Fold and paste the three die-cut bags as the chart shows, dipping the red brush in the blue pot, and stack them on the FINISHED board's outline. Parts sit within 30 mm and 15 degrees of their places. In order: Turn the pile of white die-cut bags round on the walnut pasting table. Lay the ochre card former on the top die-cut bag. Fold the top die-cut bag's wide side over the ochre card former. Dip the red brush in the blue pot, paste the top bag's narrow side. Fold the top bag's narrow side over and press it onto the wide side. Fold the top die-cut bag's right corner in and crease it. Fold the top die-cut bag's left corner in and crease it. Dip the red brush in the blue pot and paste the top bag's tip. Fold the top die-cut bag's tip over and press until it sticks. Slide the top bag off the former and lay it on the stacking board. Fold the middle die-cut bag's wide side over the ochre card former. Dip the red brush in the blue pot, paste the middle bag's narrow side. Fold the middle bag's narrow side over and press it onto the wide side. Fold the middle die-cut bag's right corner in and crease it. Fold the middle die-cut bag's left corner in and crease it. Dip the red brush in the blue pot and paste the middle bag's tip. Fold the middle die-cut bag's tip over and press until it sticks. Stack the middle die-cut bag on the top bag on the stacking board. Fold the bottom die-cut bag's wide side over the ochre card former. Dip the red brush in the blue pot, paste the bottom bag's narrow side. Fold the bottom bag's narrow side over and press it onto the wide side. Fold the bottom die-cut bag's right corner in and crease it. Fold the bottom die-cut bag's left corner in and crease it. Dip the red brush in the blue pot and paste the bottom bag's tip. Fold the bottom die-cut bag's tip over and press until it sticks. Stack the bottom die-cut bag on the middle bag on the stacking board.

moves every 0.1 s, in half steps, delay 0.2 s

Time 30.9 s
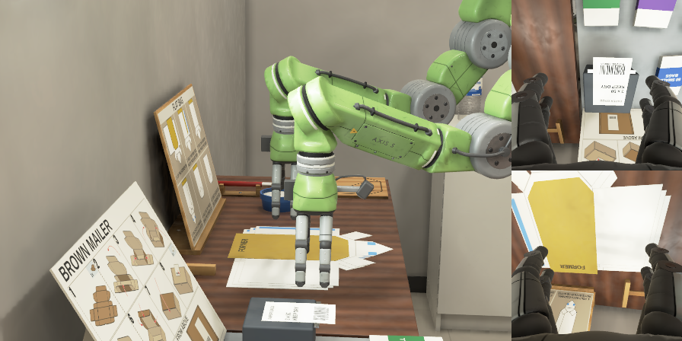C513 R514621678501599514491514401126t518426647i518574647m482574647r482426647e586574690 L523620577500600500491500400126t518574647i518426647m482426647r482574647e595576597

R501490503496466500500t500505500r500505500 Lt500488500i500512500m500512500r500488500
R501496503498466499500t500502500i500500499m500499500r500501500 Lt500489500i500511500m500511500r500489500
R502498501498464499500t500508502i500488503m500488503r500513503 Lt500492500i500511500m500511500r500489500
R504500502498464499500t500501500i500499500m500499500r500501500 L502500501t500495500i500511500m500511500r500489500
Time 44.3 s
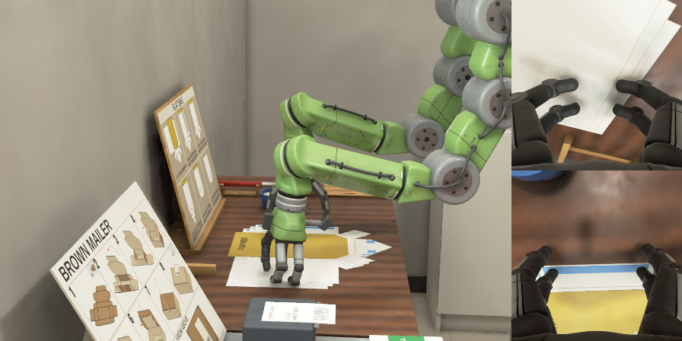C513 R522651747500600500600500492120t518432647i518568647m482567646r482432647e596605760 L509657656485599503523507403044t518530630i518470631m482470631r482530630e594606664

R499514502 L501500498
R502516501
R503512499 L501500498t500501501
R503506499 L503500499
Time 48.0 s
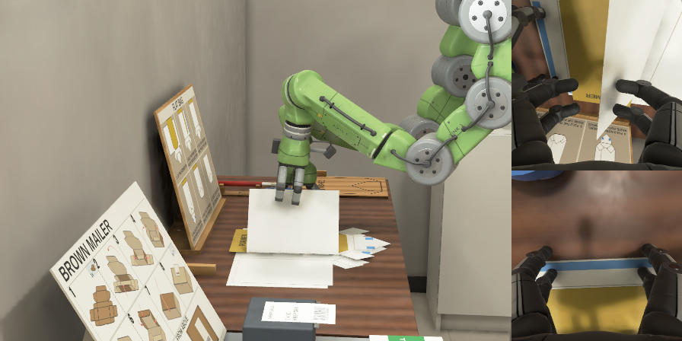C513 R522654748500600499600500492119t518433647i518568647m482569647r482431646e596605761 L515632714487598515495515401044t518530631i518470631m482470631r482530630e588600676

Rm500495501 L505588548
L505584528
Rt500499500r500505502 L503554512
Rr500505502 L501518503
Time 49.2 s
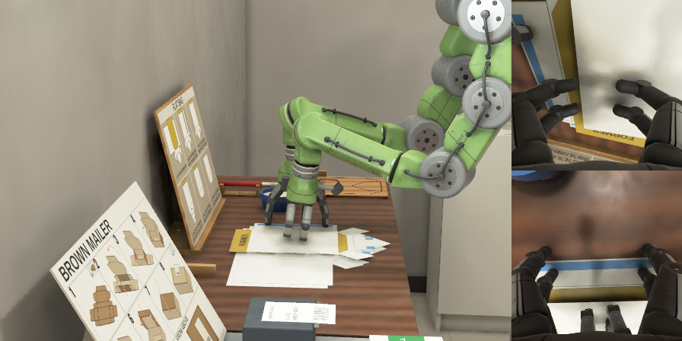C513 R521654748500600499600500492120t518432646i518568647m482569646r482433647e596605761 L521654719487597520493519402044t518530631i518470631m482470631r482530630e595606674

L548504436500498500500
Rr500504501 L548504436499498502500
Rm500493502 L544506441
L527510464
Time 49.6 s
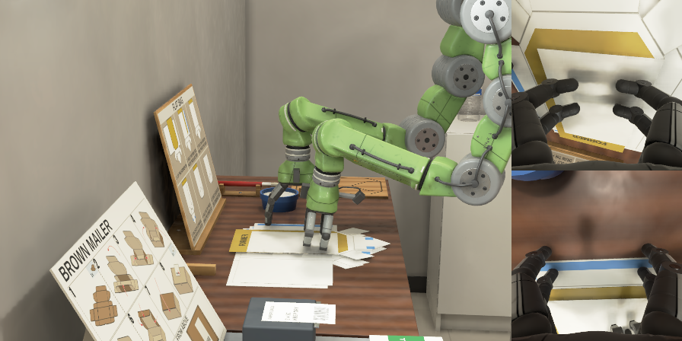C513 R521654748500600499600500492121t518431646i518568647m482569646r482433647e596605761 L531654706486597521494520402044t518530631i518470631m482470631r482530630e609607667

L509516489
Rm500493502 L503514499
L499510502
Rm500492502 L479508504t500503503
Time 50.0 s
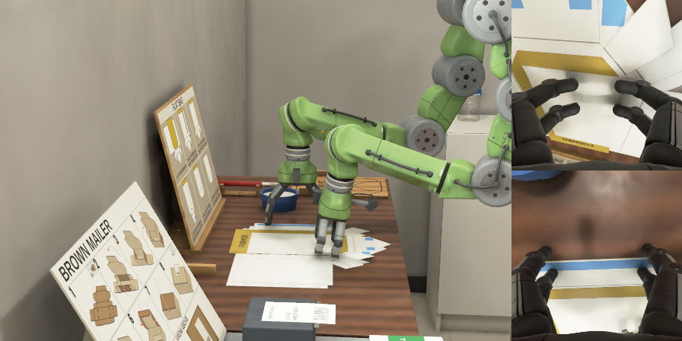C513 R521654748500600499600500492121t518431646i518568647m482569646r482432647e596605761 L536656699485597520494519402042t518528629i518470631m482470631r482530630e617607664

L456508504
L443508505t500504504
L441508504t500505504
L441508504
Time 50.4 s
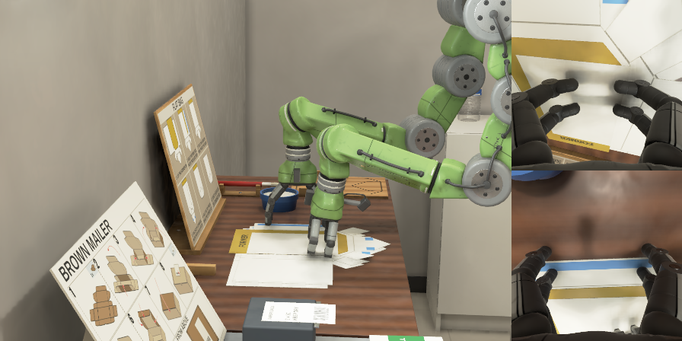C513 R522654748500600499600500492121t518431646i518568647m482568646r482432646e596605761 L530656699486597519494519402042t518527628i518470631m482470631r482530630e613607666

L441508504t500506505
L441508504t500506505
L442508502t500507505
L442510502
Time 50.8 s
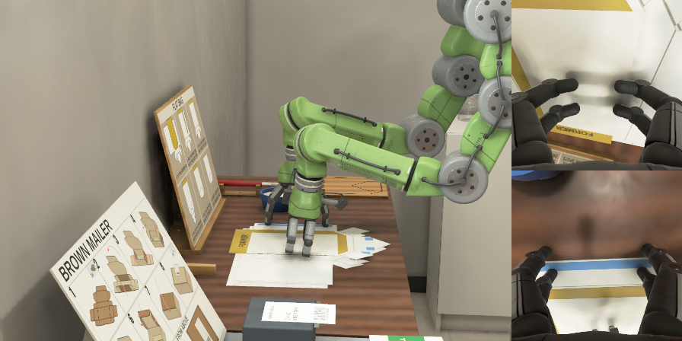C513 R522654748500600499600500492121t518431646i518568647m482568646r482432646e596605761 L519656700486597519494518402042t519528629i518470631m482470631r482530630e602607669

R504512500502498501500r500505502 L441510504t500507505
L441510504
L441510504
L443510505t499507505
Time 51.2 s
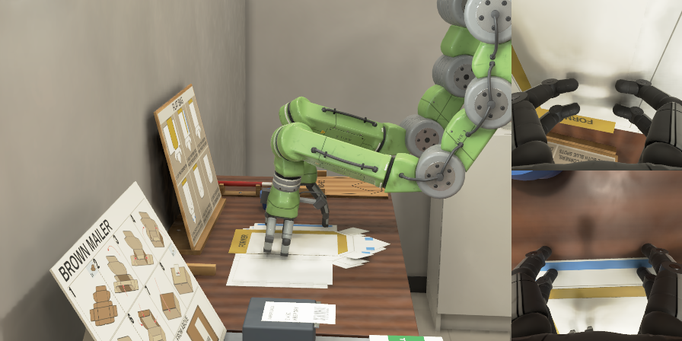C513 R522654748500600499600500492120t518431646i518568647m482568646r482432647e596605761 L507655701486597519495518402043t519529630i518470631m482470631r482530630e591605671

L441510504
L441512504
Rm500493503 L446510502
R502502501r500505501 L466500502
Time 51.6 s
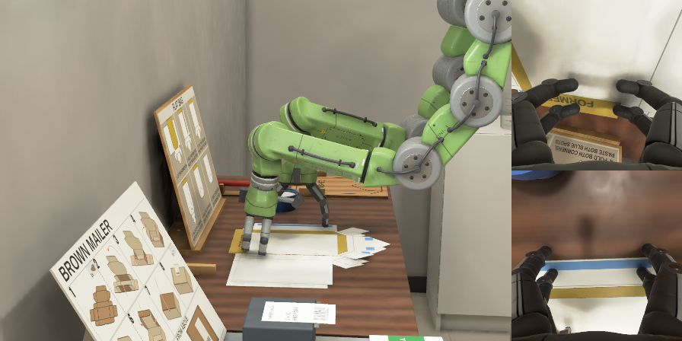C513 R522654748500600499600500492120t518431646i518568647m482568646r482432647e596605761 L495655702486597519495518402045t518530631i518470631m482470631r482530630e580602673

R504494502 L486492502t500505504
R503492499 L497492501
Rm500496501r500501500 Lt500502501
R504496500m500499500r500497499 Lt500501500
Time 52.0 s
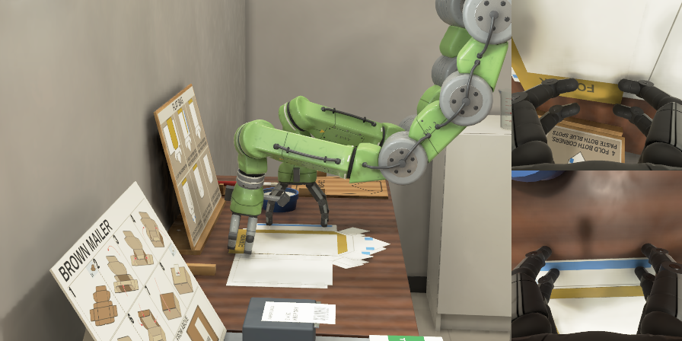C513 R522654748500600499600500492120t518431646i518568647m482564648r482435648e596605761 L489654702486597519494518402048t518534634i518470631m482470631r482530630e573599674

Rm500504498r500496499 Lt500499499
R502496501t500504500i500497500m500504498r500501499 L502496501t500501500i500496503m500496503r500504503
R500488500t500509500i500492500m500497498r500508500 L500486500t500503504i500490510m500490510r500510510
R500476500t500513500i500488500m500491499r500511500 L500478500500502500500t500511513i500490514m500490514r500510514
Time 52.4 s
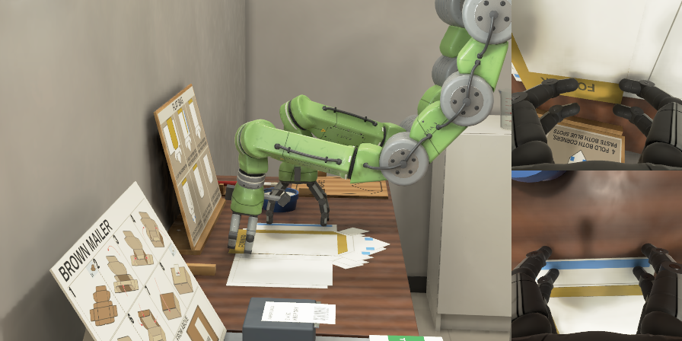C513 R522653748500600500600500493120t518432647i518568647m482564648r482433647e597605761 L489654702486597520494519402048t518534634i518470631m482470631r482530630e574599674

R499460508t500510500i500489500m500490500r500511500 L508482497498514499500t500513511i500487510m500487510r500513511
R494450517500502500500t500507500i500489500m500489500r500511500 L517492492496526498500t500515506i500483506m500483506r500517506
R490450526501510498500t500504500i500488500m500489500r500511500 L522498490495532498500t500515502i500481503m500481503r500519503
R488456532501520498500t500505500i500488497m500489498r500511496 L522500490495534498500t500522500i500480501m500480501r500520501
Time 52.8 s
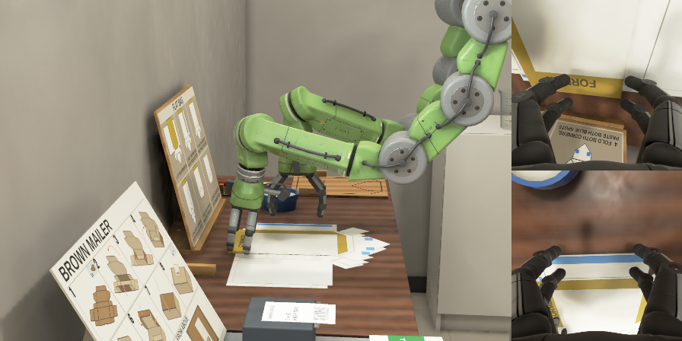C513 R521647749499600500600501492094t518445647i518555647m482555647r482446647e596604761 L490651702487597520487518402076t518547646i518455645m482455645r482545645e573599674

R486468540500530500500t500506500i500488492m500489493r500512491 L519500491496532498500t501519499
R487478544500534500500t500508500i500487486m500488487r500513486 L519500491496532498500t501515498
R488486552500536500500t500508496i500488487m500488486r500512488 L521498492495534498500
R485490557502536501500t500509492i500490492m500489491r500510493 L521498492495532498500t500499500
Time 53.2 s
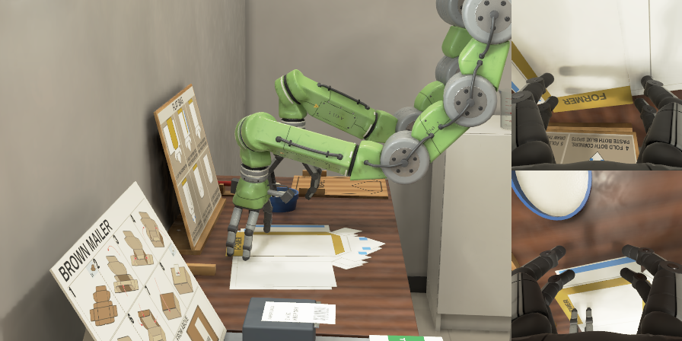C513 R518639756500600500597500476071t518452647i518539641m482540642r482462641e592601762 L494651700493598519465515408120t519570646i518433647m482433647r482567647e574598673

R485494561502536501500t500509489i500497497m500497496r500503497 L521500492494532499500t500495501
R484496561500536500500t500512488i500497499m500498499r500503499 L522500490496532500500t500495501
R484496561500536500500t500510492i500498500m500497500 L522500490496532500500t500497501
R484498561502536501500t500506497i500499500m500499500e483480519 L519498491494532499500e503502499
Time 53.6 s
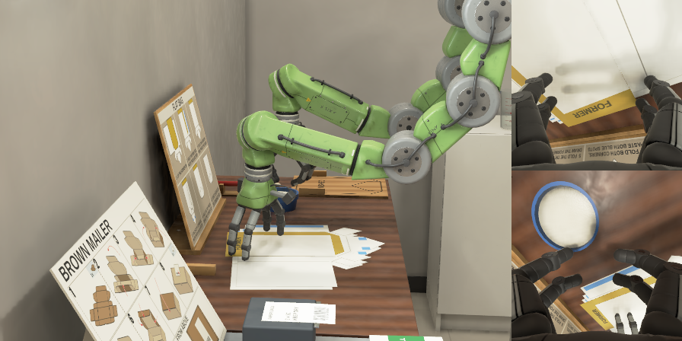C513 R515637769500600500587500451048t518465637i518528631m482529631r482472631e589599765 L498651698498599516443512419122t519570646i518432647m482432647r482568647e575598673

R482496560502538501500t500500504i500491497m500491497r500509497 L521498492494534499500
R481498557502536501500t500494503i500499500m500499500r500501500 L521498492496534500500
R479498556502536501500t500500497 L521500492496532500500
R478498554500536500500t500502496 L521500492495532502500
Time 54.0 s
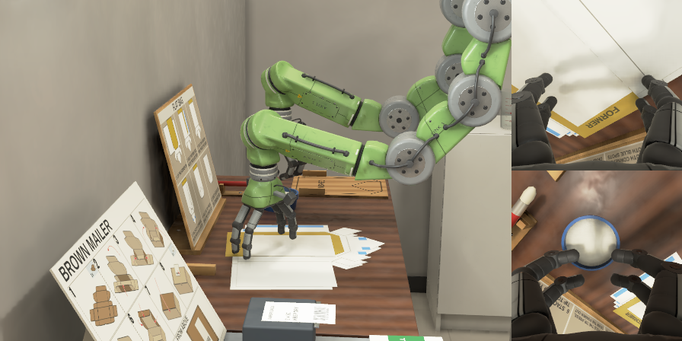C513 R511636782500600500570500429036t518471634i518523630m482524630r482477629e585595770 L503651696502599512425509435120t519568647i518432647m482432647r482568647e577599673

R473498551499536502500m500501500 L522498490495532502500
R469500550501536503500t500503499r500499500 L522498490495532502500
R465500548502536501500 L519498491495532502500
R462500544502536501500t500502500 L522500490495532502500
